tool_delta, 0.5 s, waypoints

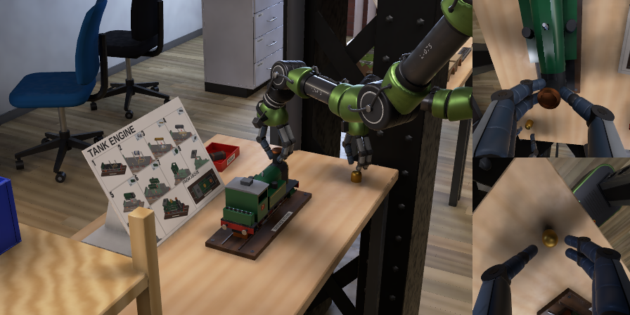R 342 847 1770, 5 99 -13, 38 -14 -91, 42, tips 0 -30 146, 12 29 147, -12 29 147. L 97 750 1623, 11 99 -10, -76 15 63, 19, tips 0 20 145, 12 -17 146, -12 -17 146. Base. Camera 1756, -1 42 91, 100 2 0

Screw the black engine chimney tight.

R500500500500500500499t500500500i500500500m500500500 L502498500500480366509t500504500i500496500m500495500 B500500500
